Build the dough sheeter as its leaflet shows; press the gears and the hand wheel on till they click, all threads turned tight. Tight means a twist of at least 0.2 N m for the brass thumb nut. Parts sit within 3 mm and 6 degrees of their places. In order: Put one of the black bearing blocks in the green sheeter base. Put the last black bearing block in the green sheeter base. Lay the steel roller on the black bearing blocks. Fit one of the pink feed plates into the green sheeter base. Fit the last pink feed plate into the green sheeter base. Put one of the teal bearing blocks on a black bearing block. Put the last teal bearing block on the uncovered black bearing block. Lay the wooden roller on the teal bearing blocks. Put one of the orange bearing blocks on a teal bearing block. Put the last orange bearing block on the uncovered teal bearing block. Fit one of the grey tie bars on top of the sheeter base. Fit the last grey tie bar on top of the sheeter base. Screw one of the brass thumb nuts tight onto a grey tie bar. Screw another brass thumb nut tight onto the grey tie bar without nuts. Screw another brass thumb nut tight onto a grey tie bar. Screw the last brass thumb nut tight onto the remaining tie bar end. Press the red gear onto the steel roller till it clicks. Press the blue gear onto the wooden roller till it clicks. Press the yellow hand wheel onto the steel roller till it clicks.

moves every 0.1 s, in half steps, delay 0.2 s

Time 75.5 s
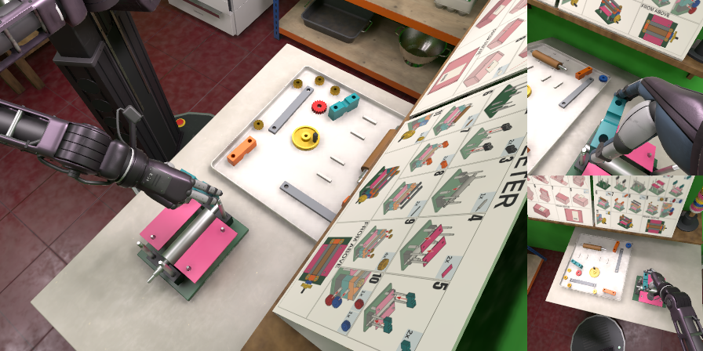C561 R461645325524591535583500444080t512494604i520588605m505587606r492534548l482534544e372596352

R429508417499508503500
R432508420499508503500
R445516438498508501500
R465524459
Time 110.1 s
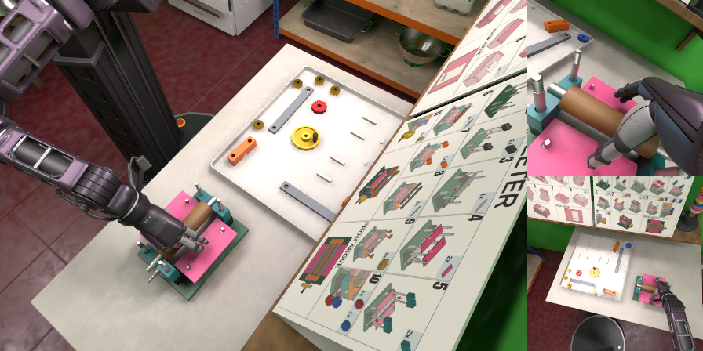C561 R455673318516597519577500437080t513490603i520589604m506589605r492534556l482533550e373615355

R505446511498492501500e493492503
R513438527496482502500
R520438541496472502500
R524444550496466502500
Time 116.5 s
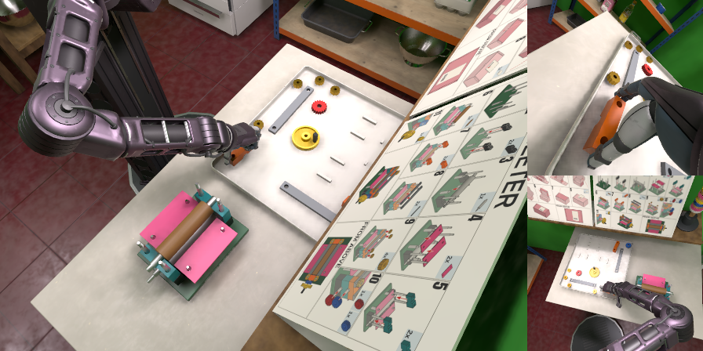C561 R481689377500600500569500572080t513490603i520589604m506589605r492534556l482533550e421603337

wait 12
Rt500503501i500497501m500498500
Rt500509501i500491501m500495500
hold
Rt500503501i500498501m500495500
Rt500508502i499496501m500498500
Rt500514503i499491502m500495501r500500498l500500498
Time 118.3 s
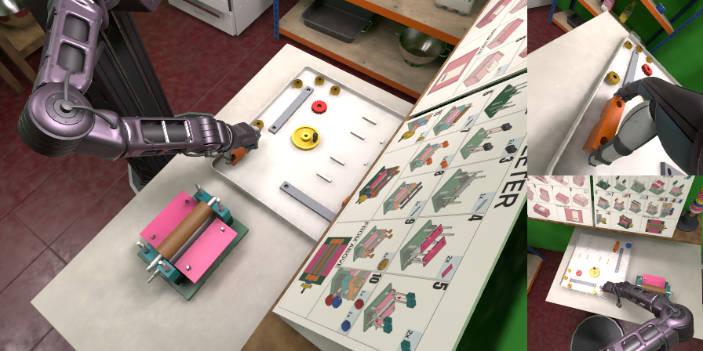C561 R481689377500600500569500572080t512491603i520587605m506586605r492534556l482533550e421603337

Rt501522503i499488502m500492501
R501484502t501522503r500500497l501500498
R501460502l501500498
R494438492500506500500r500500498
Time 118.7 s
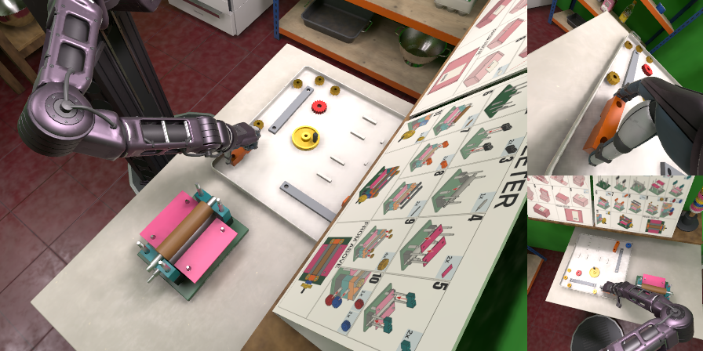C561 R481688377500600500569500572080t512493604i520586605m506586605r492534554l482533548e421603336

R485426478500514500500r500500498l500500498
R476428460500524500500
R469430446500532500500t501520502r500500498l500500498
R466434439501536502500
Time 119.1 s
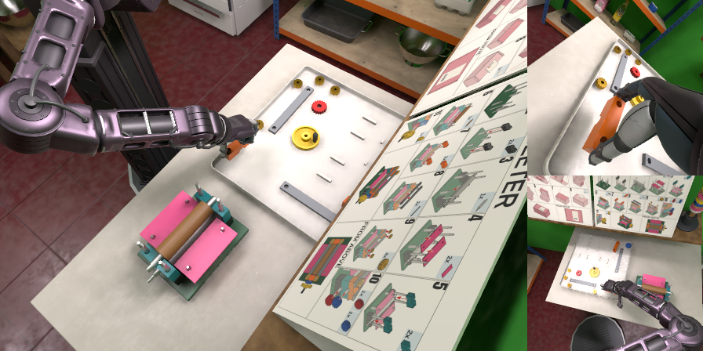C561 R479675372500600500575500566080t512493604i520586605m506586606r492534551l482533546e407600337

R464434435501540502500m499491500r500500498l500501498
R466436434500540500500e416500532
R466436434498540501500e424500532
R467440436498538501500r500501498l500501499e435500531
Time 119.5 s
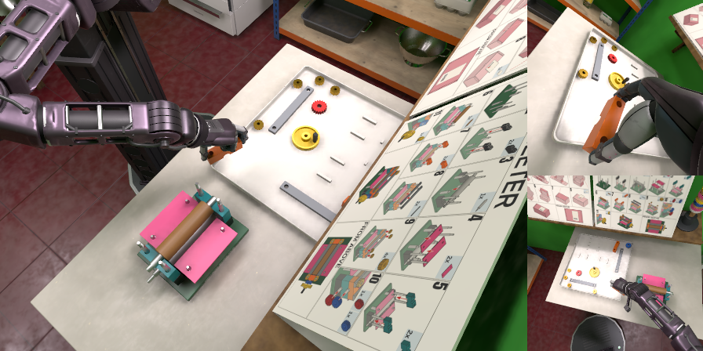C561 R472662359500600501590500544080t513493604i520586605m505586605r492534549l482533544e389599343

R468444438500538500500
R467450436500538500500
R467460436500538500500
R466472434498538501500r499501499l500501499
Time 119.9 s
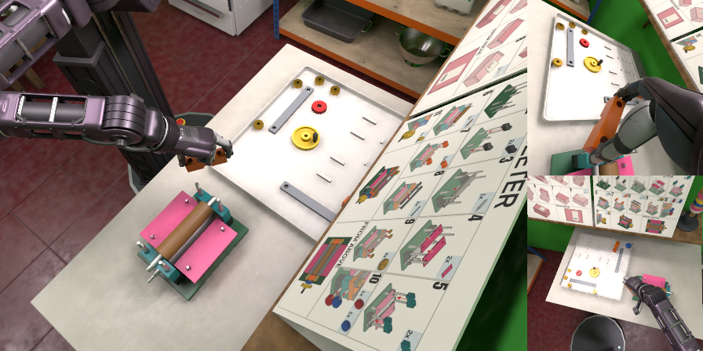C561 R464649344500600501599500515080t513493604i520586605m505586605r492534548l482534543e377598349

R466480434498538501500e475496521
R466486434500540500500e477500518
R469492435500540500500e482500513
R467498436498540501500e487498511
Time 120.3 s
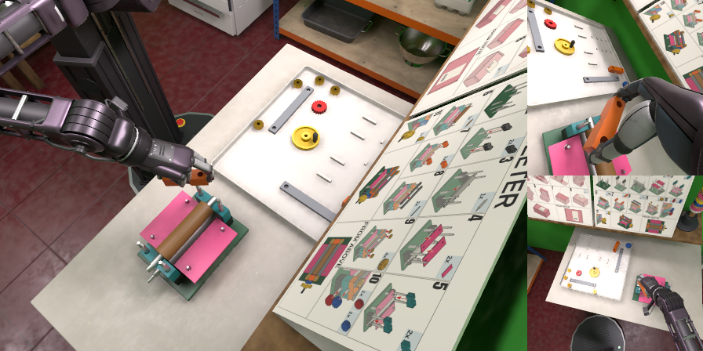C561 R458646332500600500600500491080t513493604i520586605m505586605r491535547l482535542e371597353

R467504436498538501500e490498507
R467508436500538500500e492498506
R467510436500538500500e496500502
R467510436498538501500t500520502r500501500
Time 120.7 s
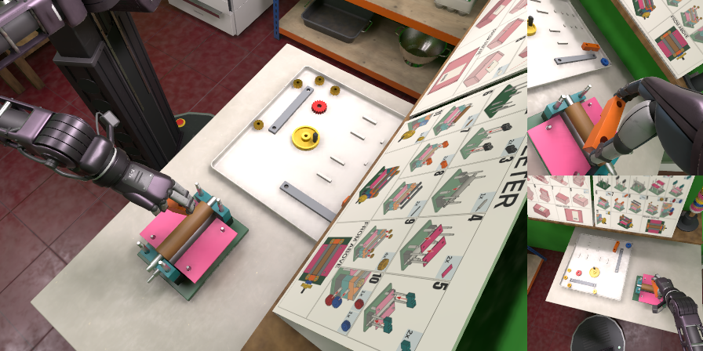C561 R450646319500600501594500465080t513493604i520586605m505586605r491535547l482535542e369597355

R467508436498538501500
R473514444498534501500
R480524459498526501500
R490522478498514501500
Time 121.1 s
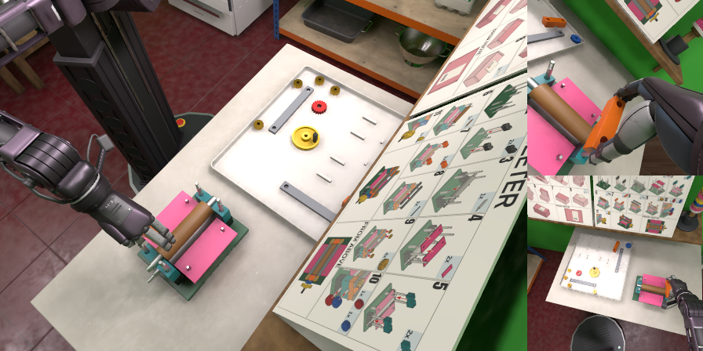C561 R444649306500600500581500442080t512493604i520586605m505586605r491536547l482535542e369596355

R497510493
hold
hold
R504508503501502502500
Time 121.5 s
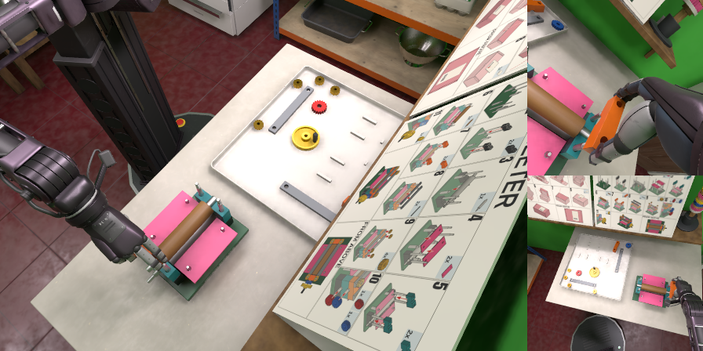C561 R442652303500600500578500437080t512493604i520586605m505586605r491536547l482535542e369596355

R503516501503504501500
R503518501
R503518501
R504524503
R502532504
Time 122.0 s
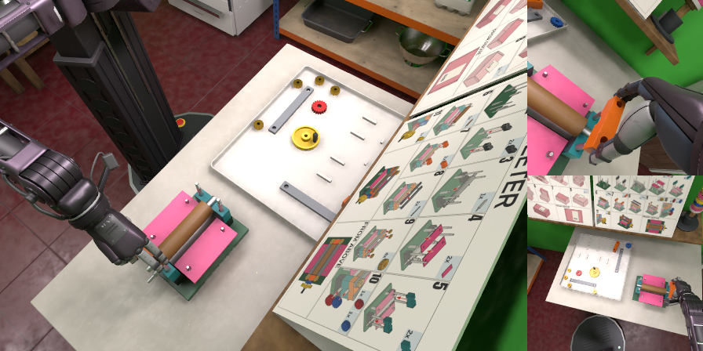C561 R442655303500600501577501436080t512493604i520586605m505586605r491536547l482535542e370597354

R502542504t499519503m500491501
R501550502e510520493
R503544501e510520493
R503532501e505516497
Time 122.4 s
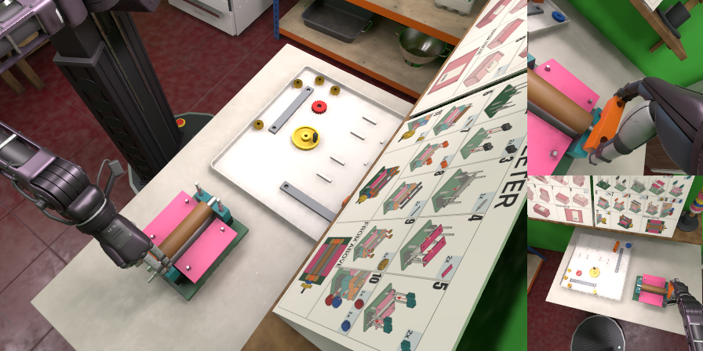C561 R442662303500600501577501436080t512493604i520586605m505586605r491536547l482535542e372599353

R502516504
hold
hold
Rt502520502i500489502m500492500
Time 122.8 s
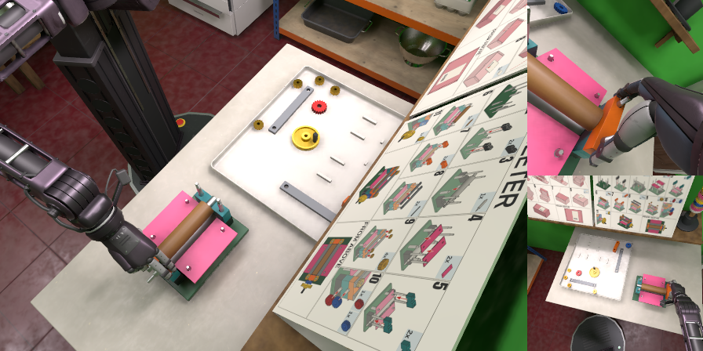C561 R442668303500600501577501436080t511493604i520586605m505586606r491536547l482535542e372601353

hold
Rt501510502i500494501m500496500
R503500501t499500500i499500500m500500501
Rt499498499i500502500m500502500
Rt499497499i500504499m500502500
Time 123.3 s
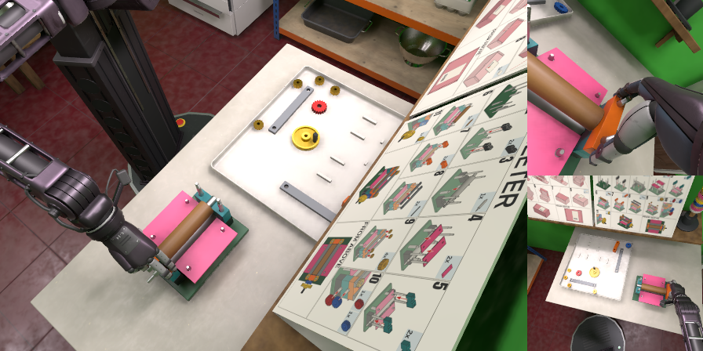C561 R442668303500600501577501436080t512492604i520586605m505586605r491536547l482535542e372601353

hold
hold
Rt501499500m500501500r500499503l500499503
Rt502500500l500499502
R501498502i500500501m500501500r500499506l501498505
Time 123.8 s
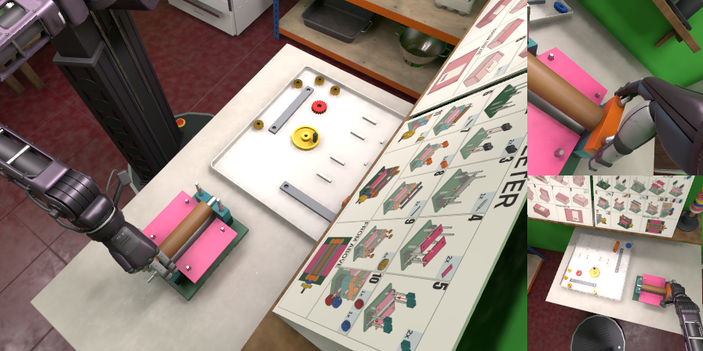C561 R442668303500600501577501436080t511489603i520590604m506588605r491536547l482535543e372601353

Rr500499504l500499502
Rt501502501r500499504
R503498501t500503502r500500502l500500501
R503490501r500500501l501499502
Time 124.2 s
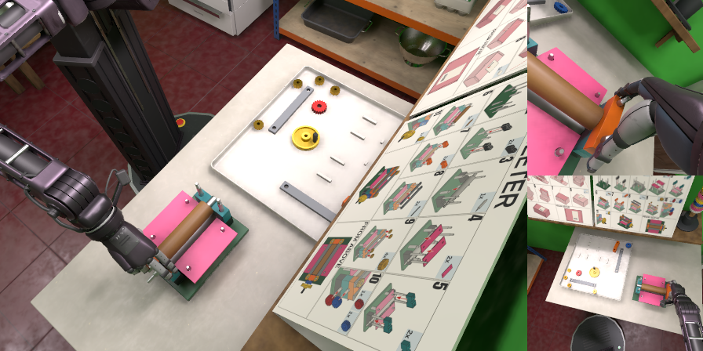C561 R442668303500600501577501436080t513488603i520590604m506589605r491534553l481533546e372601353

R504476503
R504464503r500500501l500500501
R502458504t500499500l500500501
R501466502l500500501
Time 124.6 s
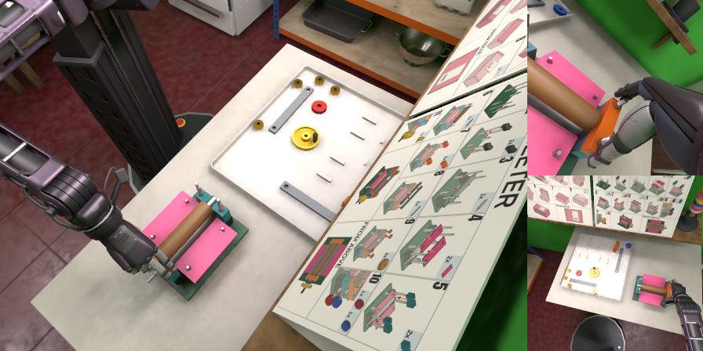C561 R442664303500600501577501436080t513490603i520590604m506589605r491534554l482533548e372600353

Rl501500501
R503494501
Rl500500501
hold
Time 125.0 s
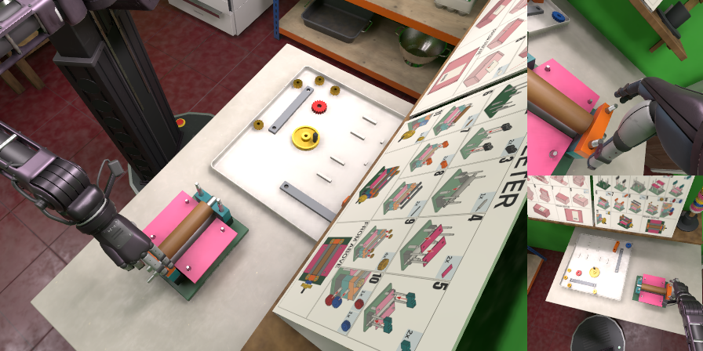C561 R442659303500600501577501436080t513489603i520590604m506589605r491534555l482533549e371598354

R504496503500498500500t500505502i500493502m500495500
R510482506498496501500t500512501i500484501m500489500
R523470511498492501500t500511501m500489500
R553480521495480504500t500512500i500490500m500489500
R580500532494468505500t500511500i500489500m500488500e544502467
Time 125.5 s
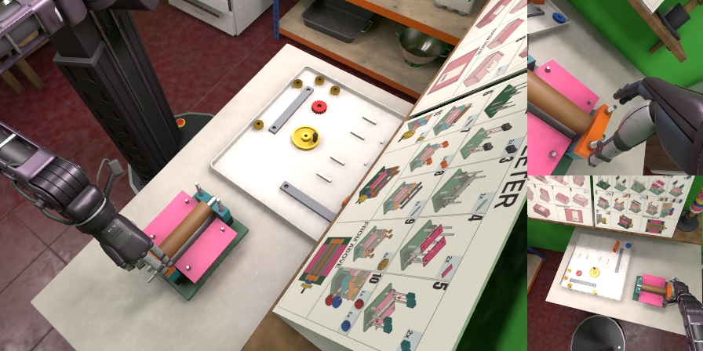C561 R443657303500600500578501437070t513497605i520578606m505582605r491534555l482533550e371597353

R596514538492462506500t500512500i500488500m500488500
R598518537491460504500t500511500m500488500
R597516540488460503500t500506500i500500499m500498500
R595516541488460503500t500502500i500499500m500496500
